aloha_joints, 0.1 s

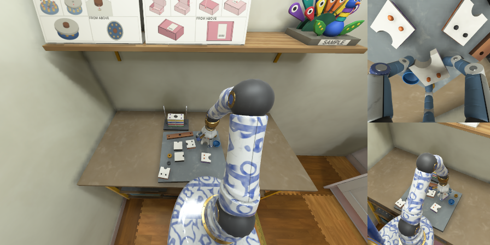R joints 1 29 3 119 -4 29 -7, 468 6 84, 5 -1 -100, 98 21 4, 65, tips 0 -41 147, 33 19 146, -36 21 146. Torso joints 575. Base. Camera 18 152 776, 66 1 -75, 1 -100 0
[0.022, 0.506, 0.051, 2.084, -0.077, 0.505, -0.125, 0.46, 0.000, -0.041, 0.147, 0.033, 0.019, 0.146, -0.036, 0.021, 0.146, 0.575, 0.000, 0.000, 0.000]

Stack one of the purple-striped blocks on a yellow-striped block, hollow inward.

[0.017, 0.506, 0.050, 2.084, -0.078, 0.506, -0.120, 0.35, 0.000, -0.034, 0.146, 0.027, 0.016, 0.144, -0.027, 0.014, 0.144, 0.575, 0.000, 0.004, 0.000]
